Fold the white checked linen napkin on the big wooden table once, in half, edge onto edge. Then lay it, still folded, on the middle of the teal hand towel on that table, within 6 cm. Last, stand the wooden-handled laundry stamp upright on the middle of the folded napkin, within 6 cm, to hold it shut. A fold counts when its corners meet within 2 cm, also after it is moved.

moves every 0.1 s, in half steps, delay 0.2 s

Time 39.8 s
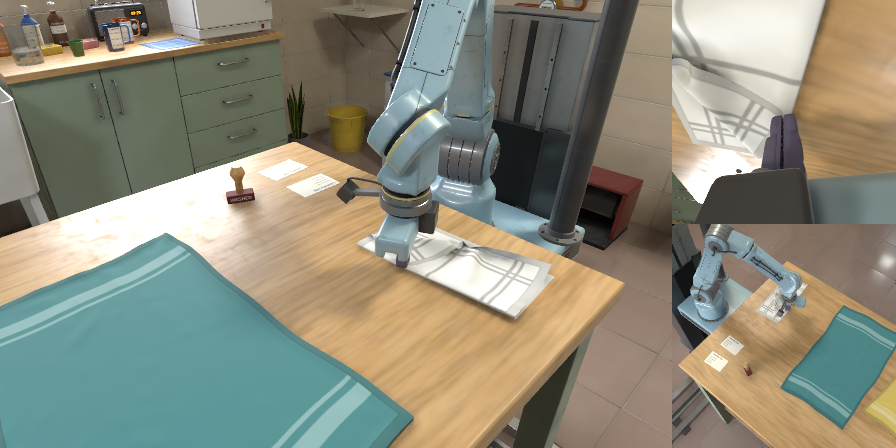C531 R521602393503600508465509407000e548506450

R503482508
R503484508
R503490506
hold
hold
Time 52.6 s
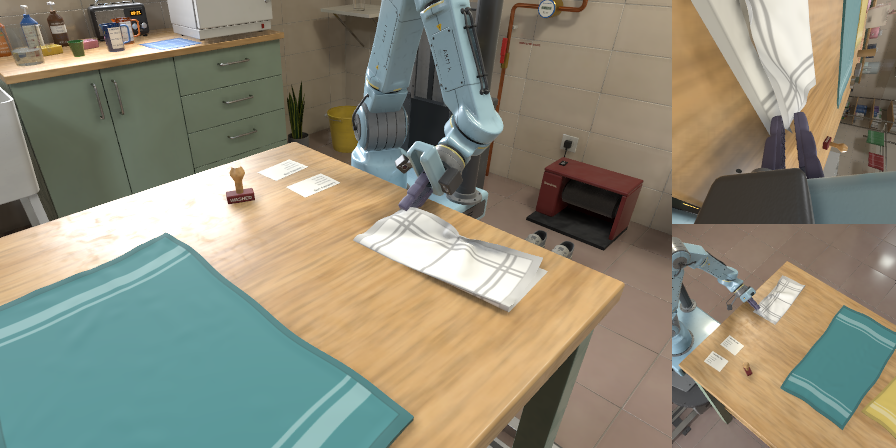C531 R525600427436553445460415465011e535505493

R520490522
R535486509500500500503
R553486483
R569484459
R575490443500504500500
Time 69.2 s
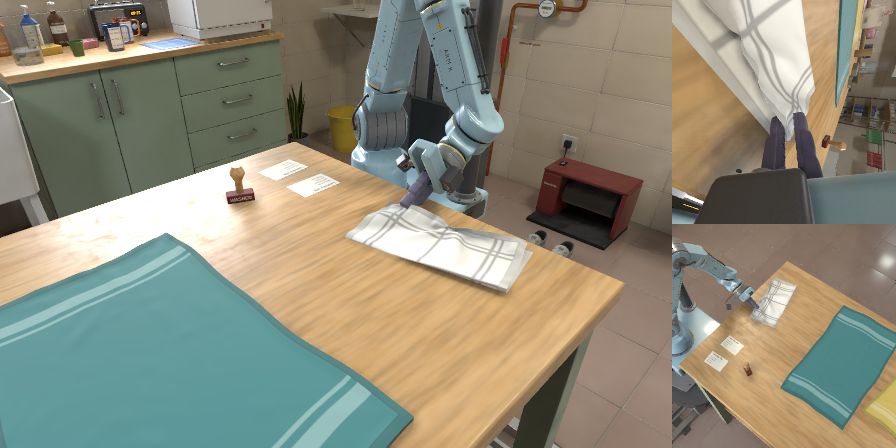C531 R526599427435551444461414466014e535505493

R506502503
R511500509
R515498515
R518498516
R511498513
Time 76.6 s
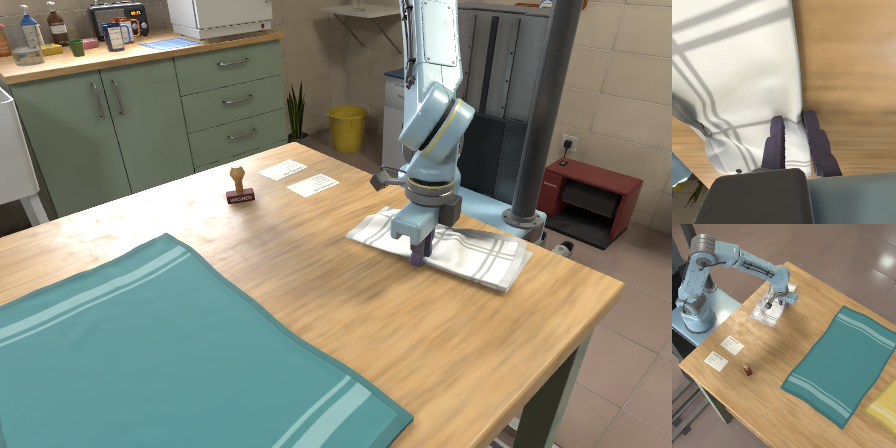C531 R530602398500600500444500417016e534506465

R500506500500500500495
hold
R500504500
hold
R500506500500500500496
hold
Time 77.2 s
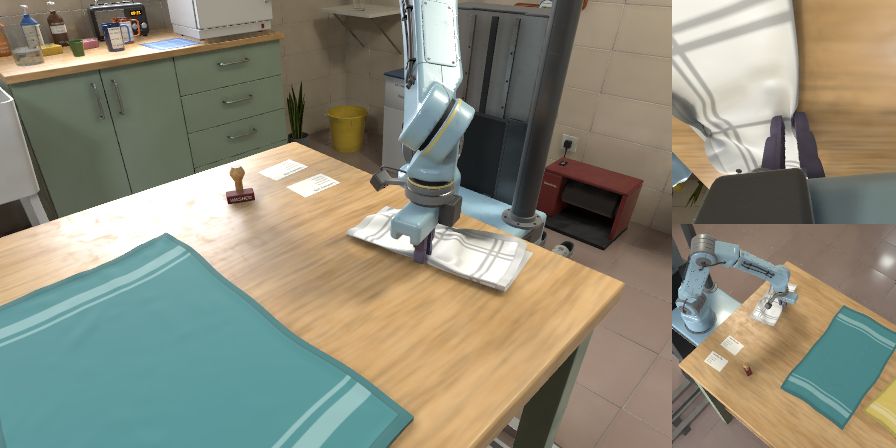C531 R530602398500600500444500417011e534506465

hold
R500504500
R500504500500500500495
R500506500
hold
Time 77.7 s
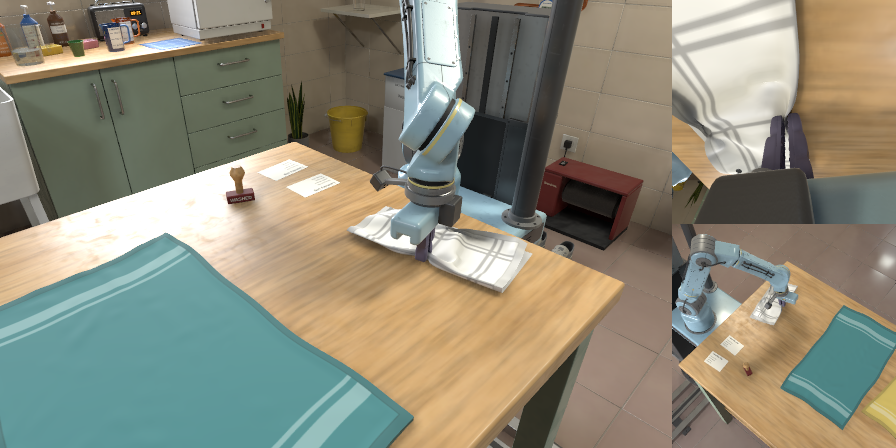C531 R530602398500600500444500417005e534506465

hold
hold
R500504500
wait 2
R498492498490502505500
R493480495479504512500
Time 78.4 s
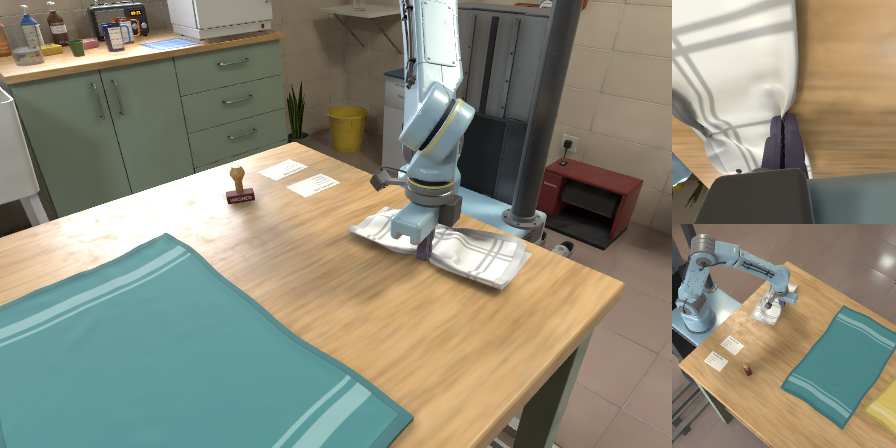C531 R530602398500600500444500417001e534506465

R485474491475506516500
R477476486474508519500
R462480477474512521500
R447484471476516520500
R434492464485518513500
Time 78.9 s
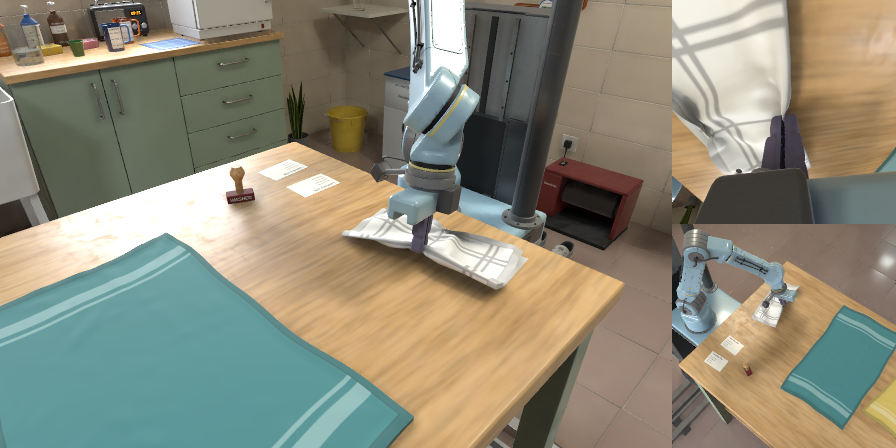C531 R526598396488598483442479421001e538503472

R426494461493518507500
R424498459496518502500
R424498459498516502500
R424500459500514502500
R430500464500514500500
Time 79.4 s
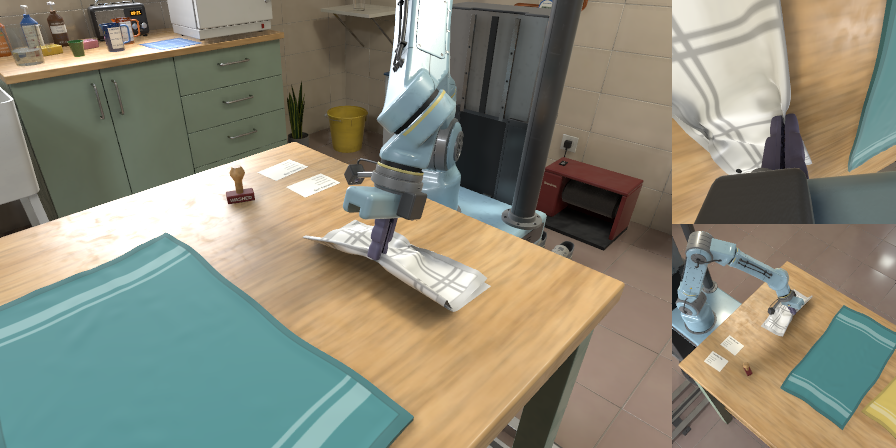C531 R509595386474593474433464435001e536505467

R445498471500512500500
R462498479500508500500
R483500490
hold
hold
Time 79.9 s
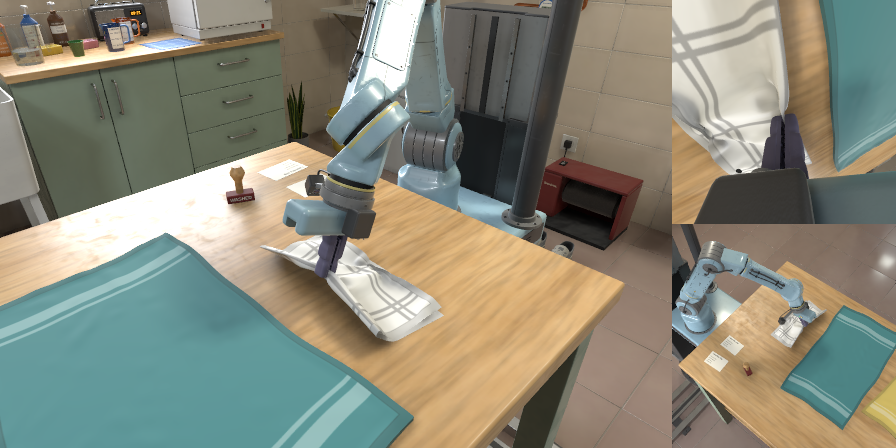C531 R492595377471593478426464443001e528511458

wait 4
R502500500
hold
hold
hold
R485500487496500504500
R467500473495500507500
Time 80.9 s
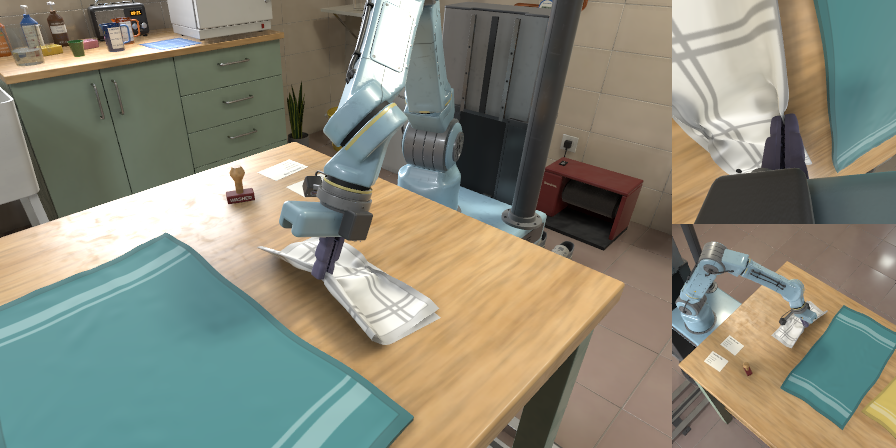C531 R492595377471593478426464443001e528511457

R452502460495498507500
R441502453493498509500
R437500448491498511500
R435500446491498511500
R435500446491498511500
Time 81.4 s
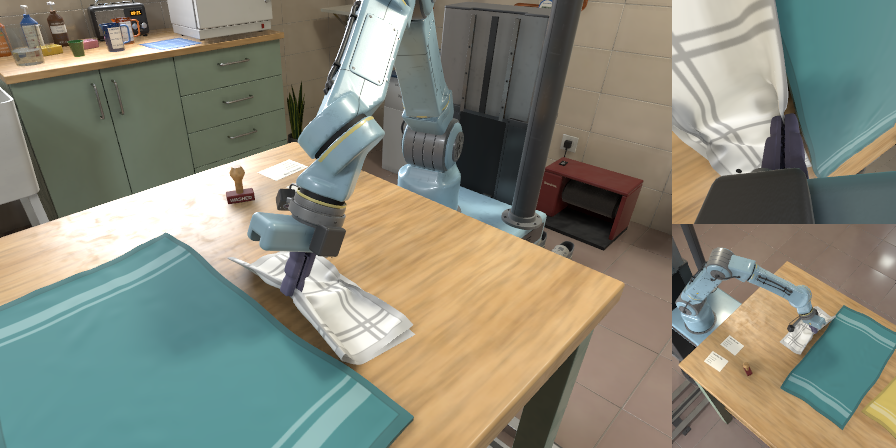C531 R480595367466590473429456444001e524515452

R435502446491498511500
R437502448491498511500
R435506448493500509500
R437506450493500509500
R439508447491500509500
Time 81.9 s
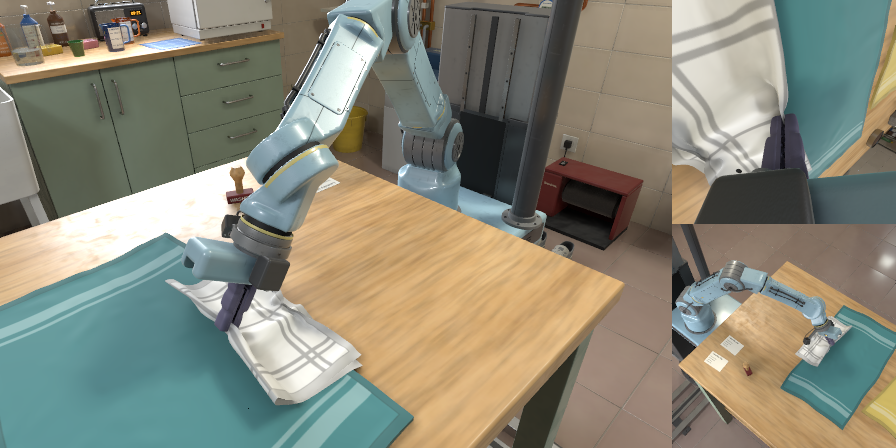C531 R463595352458584465435446447001e516526441

R448508455493500509500
R456508464495498507500
R463508469
R465512473
R472512477
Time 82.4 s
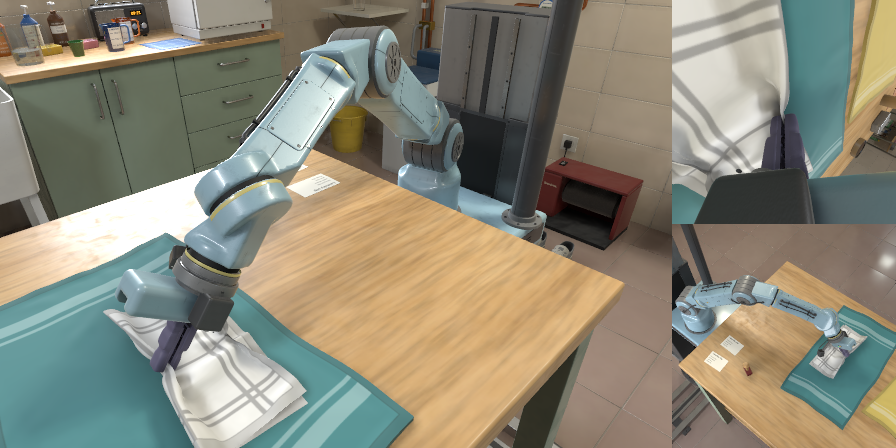C531 R448598340453579460439439449001e508540432

R478510482
R487506489
R496504496
hold
hold
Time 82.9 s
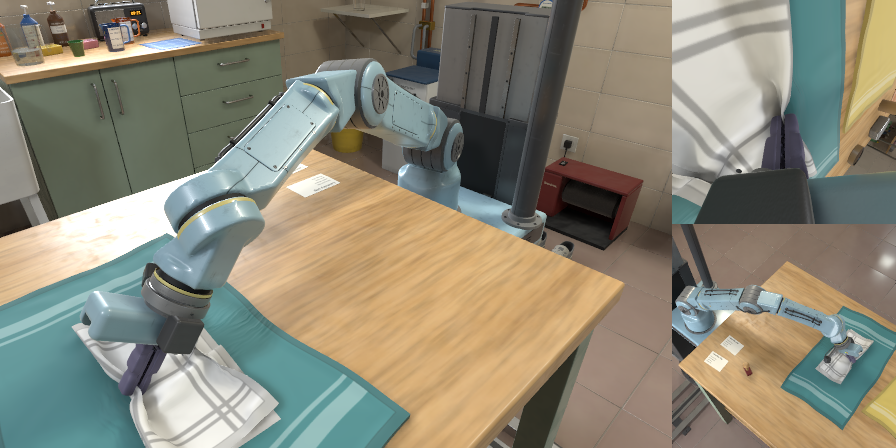C531 R443600335453579460439439449001e503550427

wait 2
R500500500500500500514
R502498502500500500519
R507490505
R513482509500500500509
R519468514
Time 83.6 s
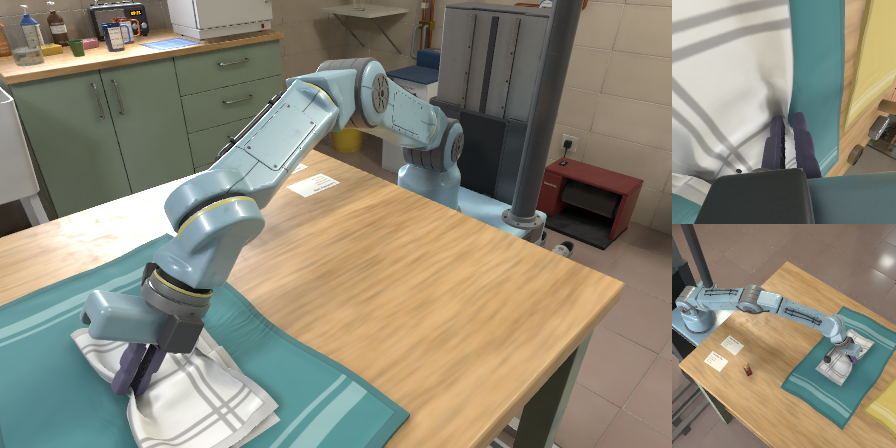C531 R443599335453579460439439449015e503549427

R526458520
R524458520
R517472514
R509486507
hold
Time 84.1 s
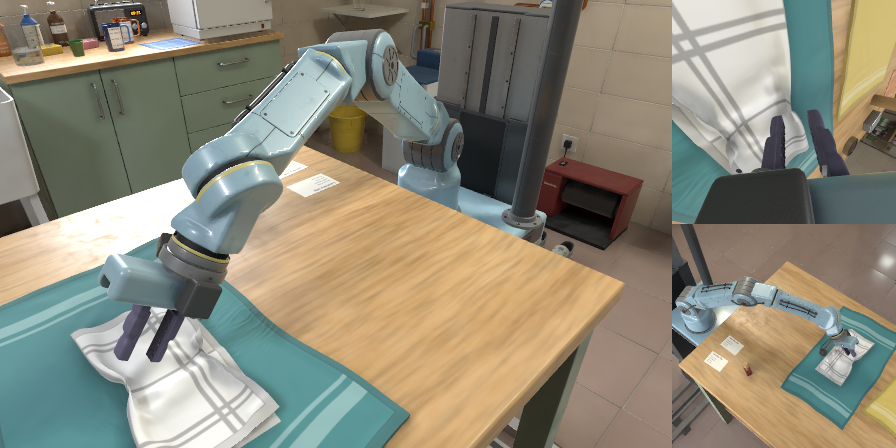C531 R448591340453579460440438450024e507540432

hold
hold
hold
R501494514500506498503
R503484534497514494505
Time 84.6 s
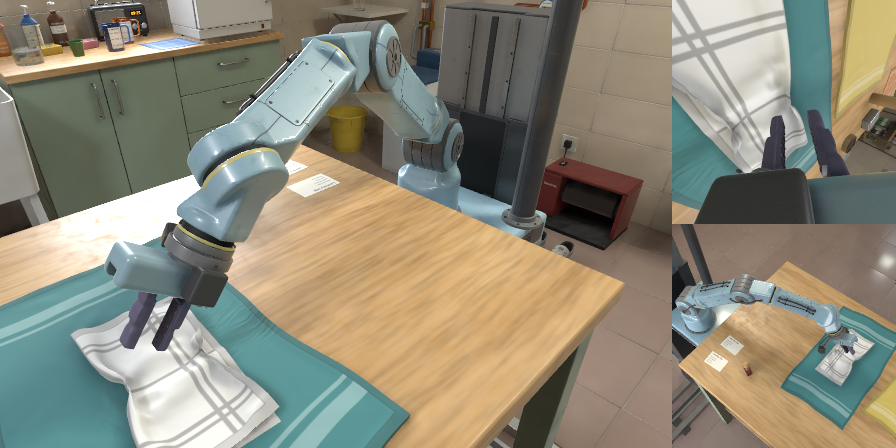C531 R449589341453579460439438450024e508538433

R507472558497524488500
R509462579496532482500
R511454595494538478500
R512450607494544476505
R512458609494548474500
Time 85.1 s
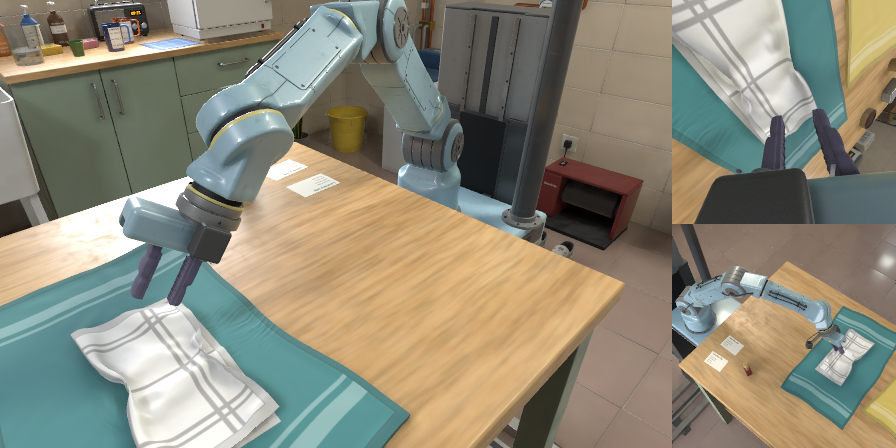C531 R451582355454583467424444466029e511529440

R515464613492550475500
R515476615488548477500
R515488617484548479504
R515500617480550480500
R513506617480550482503
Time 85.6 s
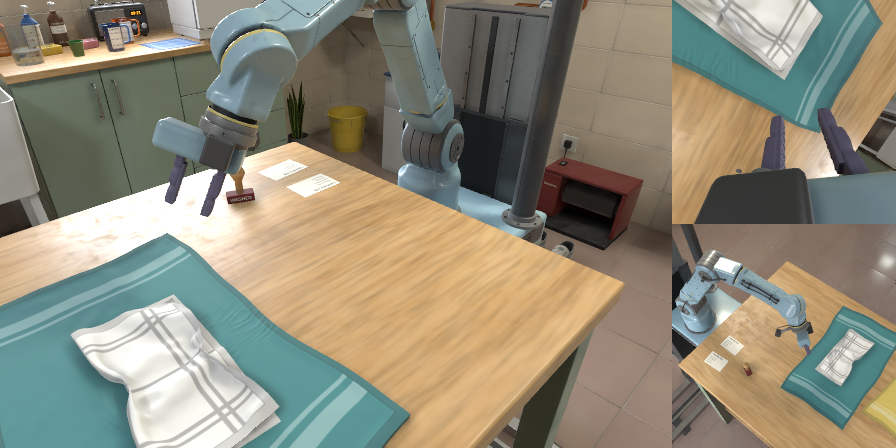C531 R455573386461589477408462509036e519512460

R513508613480550484500
R513508615477550488500
R513506615475548492500
R511506615475548494504
R510506608477546494500
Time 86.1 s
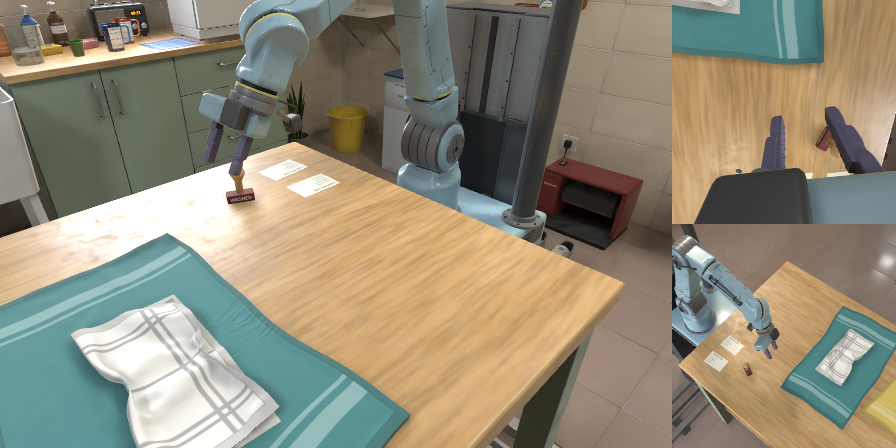C531 R458575418463590476420483558041e531502481

R509506596480540496500
R507504572486530497500
R504502546490520499500
R502502520
hold
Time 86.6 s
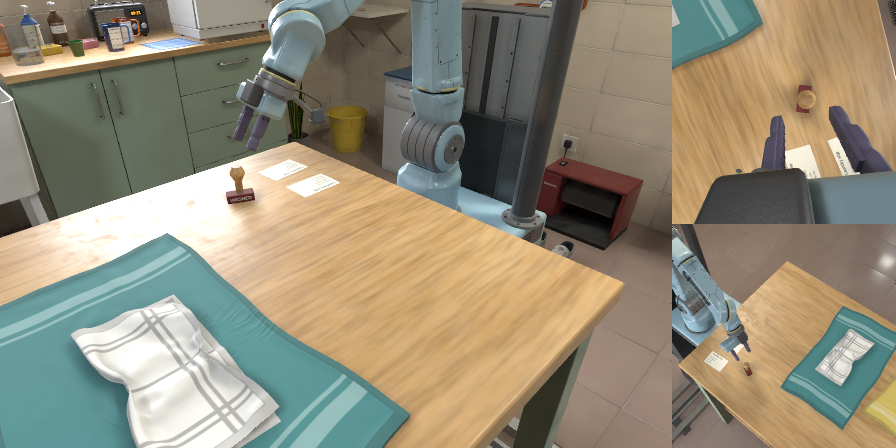C531 R461576443457586474447499585045e543498497

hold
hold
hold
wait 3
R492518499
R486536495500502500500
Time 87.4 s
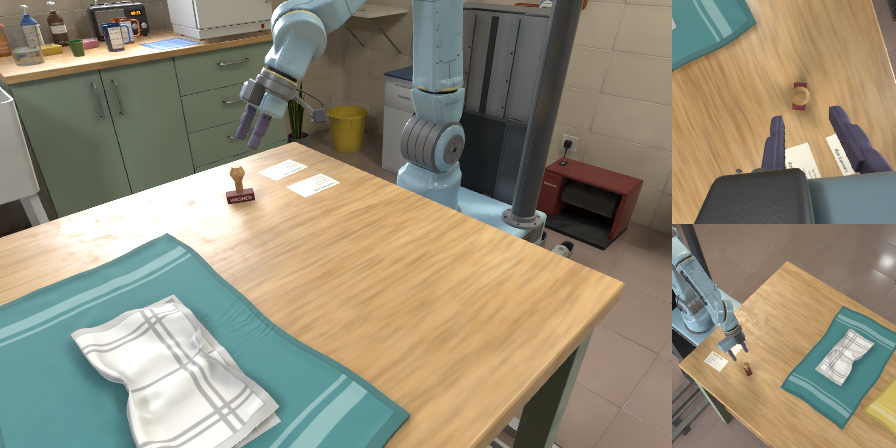C531 R461576445456586473448500585045e544497498

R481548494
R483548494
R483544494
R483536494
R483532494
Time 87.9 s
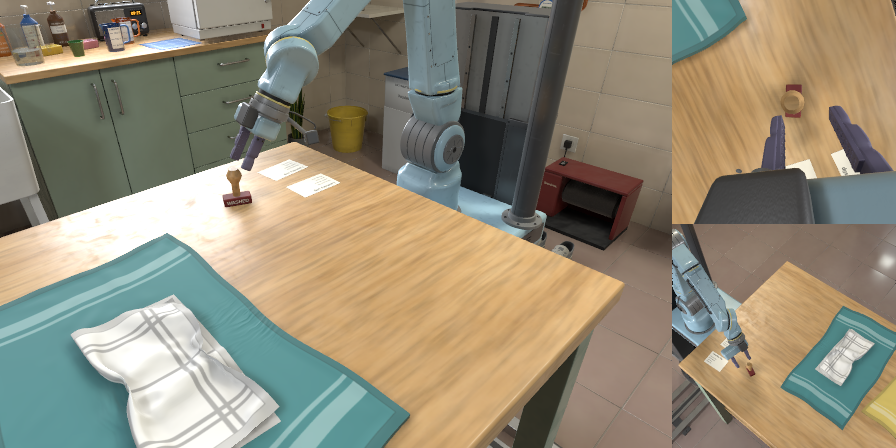C531 R457587443456586474449500586045e538498493

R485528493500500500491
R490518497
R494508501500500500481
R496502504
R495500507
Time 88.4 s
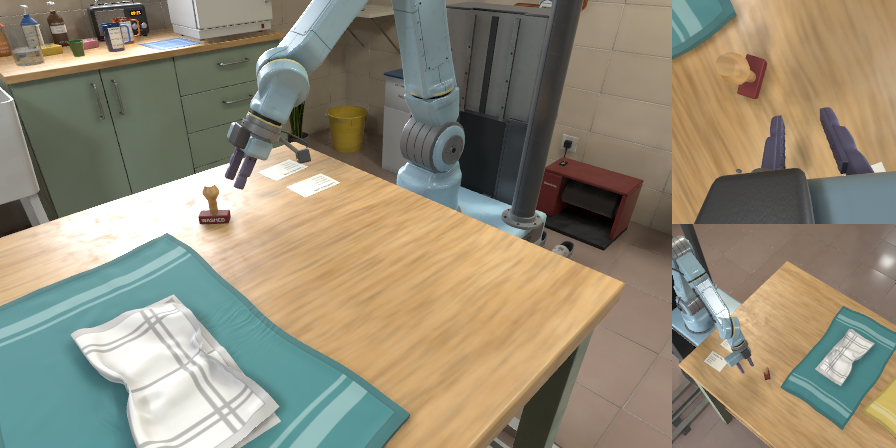C531 R453594442456586474449500586033e531500488

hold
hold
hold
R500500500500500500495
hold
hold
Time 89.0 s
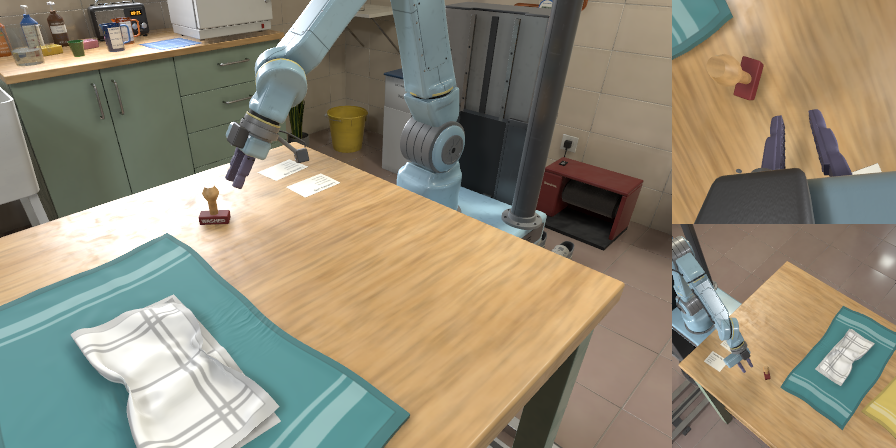C531 R452594443456586474449500586025e530500488

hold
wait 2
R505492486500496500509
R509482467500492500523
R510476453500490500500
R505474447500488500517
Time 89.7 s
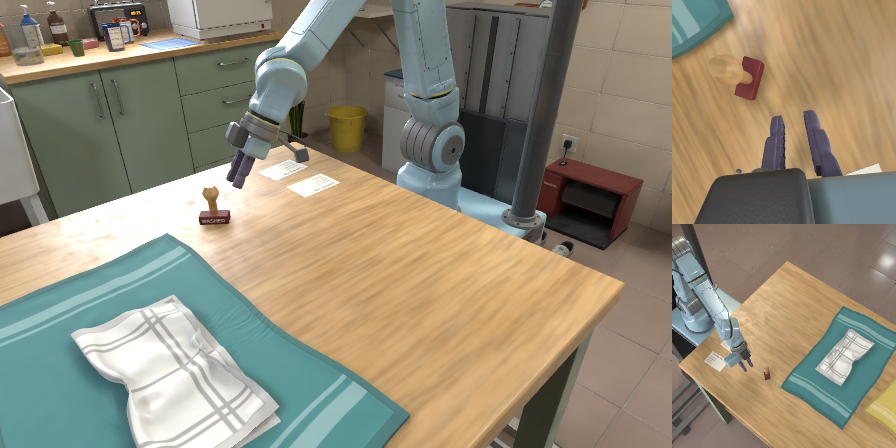C531 R453594442457586473448500585021e530500488

R495474446
R483478449
R480486460
R483492473
R491496487
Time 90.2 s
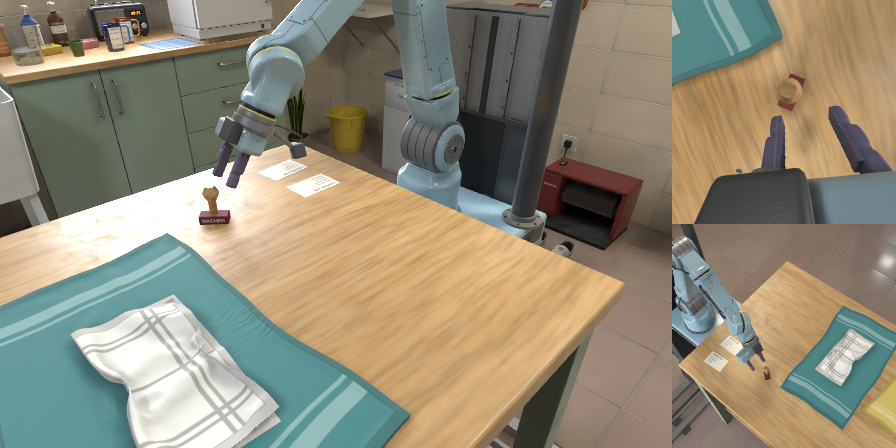C531 R452587428459586471442500581045e529501484

hold
hold
hold
hold
R492516497
R483530494
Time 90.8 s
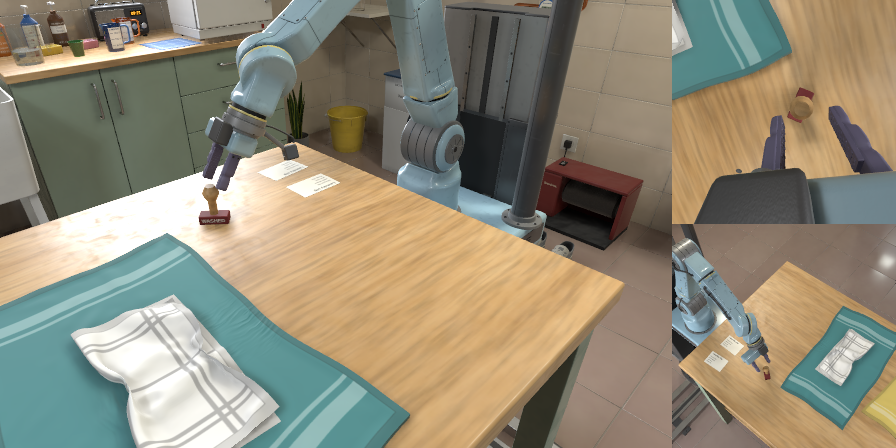C531 R450586424459586471442500581045e528502482

R481536490
R483532492500500500492
R487524495
R492510501500500500482
R494502505
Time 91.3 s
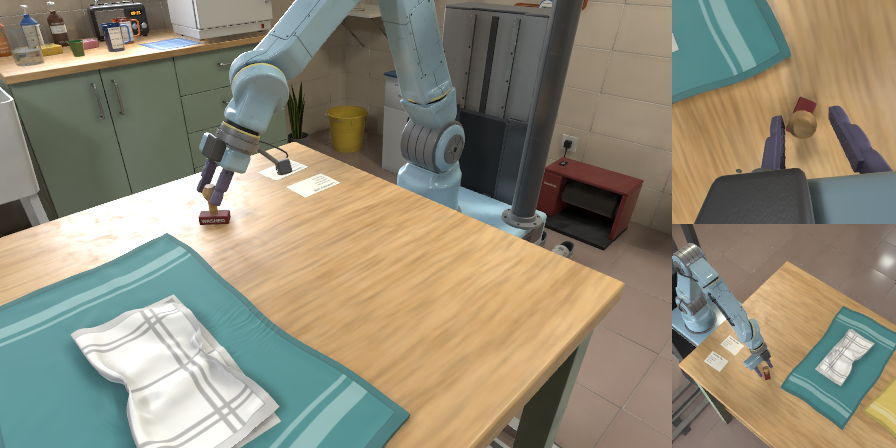C531 R446593423459586471442500581044e522505478

R495502507
R496502504
hold
R498500500500500500490
R500500500500500500490
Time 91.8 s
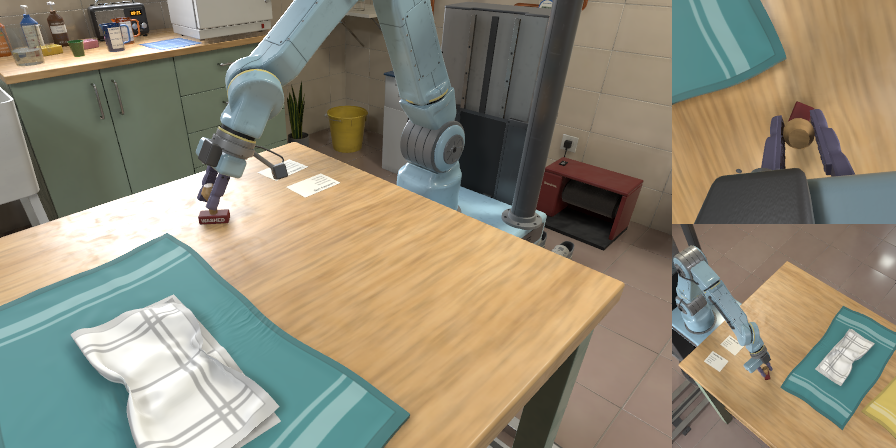C531 R445594423459586471442500581027e521505477

R500500500498500500490
hold
hold
hold
R500478498
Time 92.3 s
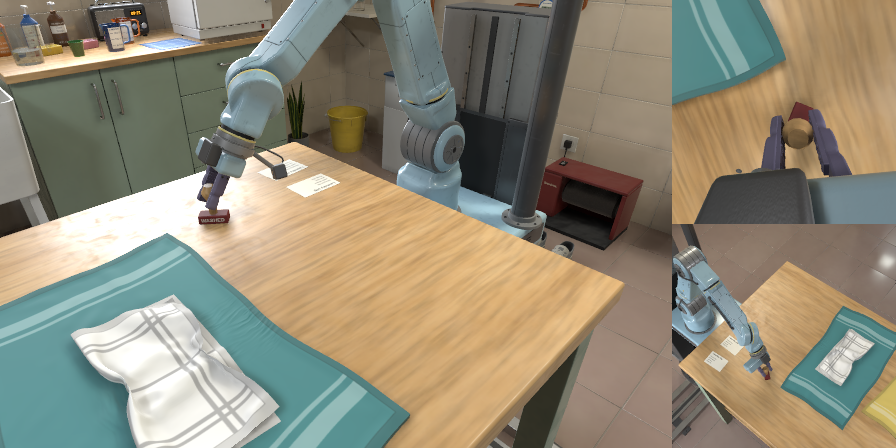C531 R445594423459586470442500581025e521505478

R500454496
R500438484
R501436466502498500500
R502452438502492500500
R502474415500488500500
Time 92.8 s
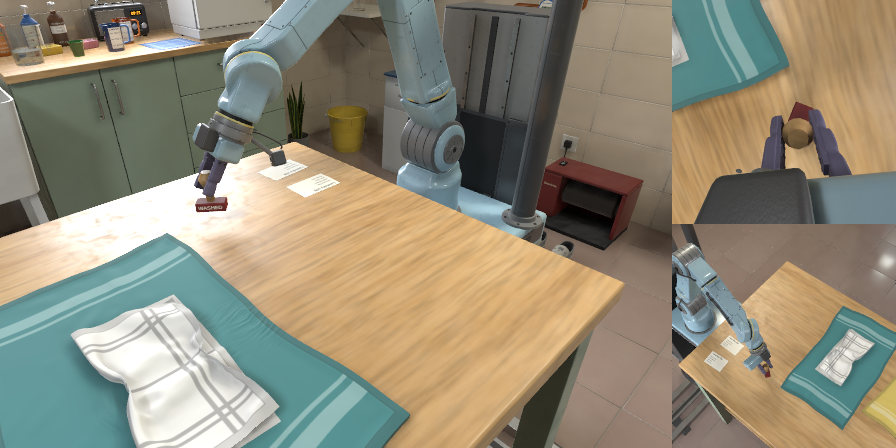C531 R445586422459586470442501581025e523504479

R501490400498486500500
R502496393498486500500
R504498391500486500500
R504498389500488500500
R504496391498488500500
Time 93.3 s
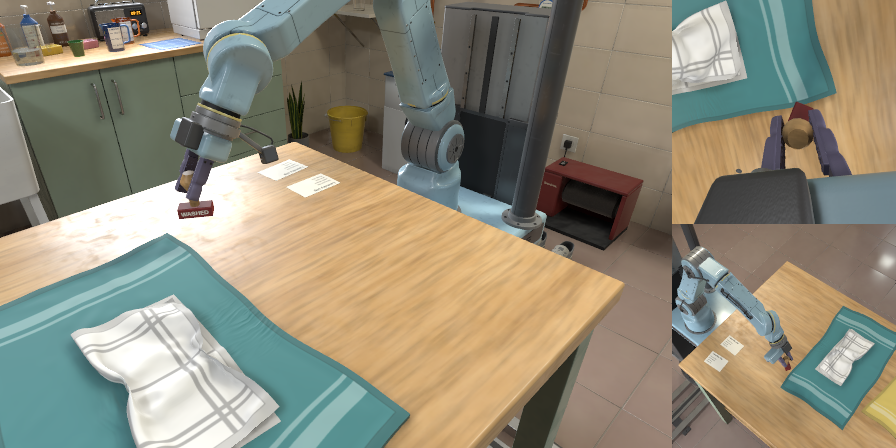C531 R445578399462586466434500575025e520508469

R502496395498488500500
R502496395500488500500
R504498393500486500500
R504498393498486500500
R501500400498488500500
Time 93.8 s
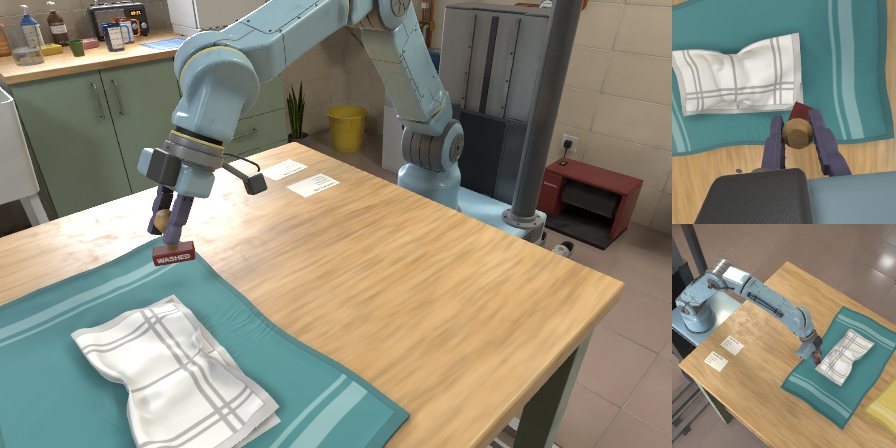C531 R446577369467586462425500567025e512520451

R500510418498490500500
R500520438498492502500
R502532458498494502500
R502544474500498500500
R499544488
